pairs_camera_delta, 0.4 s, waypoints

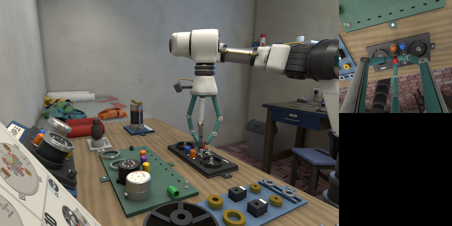R 101 89 636, -1 98 20, 26 -20 95, 15, tips 0 -14 199, 11 6 200, -13 7 199. Camera 1126, 1 -98 -20

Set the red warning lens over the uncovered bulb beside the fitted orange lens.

position x=-1 y=+22 z=+5 grip=-15 thumb thumb_x=+0 thumb_y=+5 thumb_z=-1 index index_x=-7 index_y=-4 index_z=-2 middle middle_x=+6 middle_y=-3 middle_z=-2
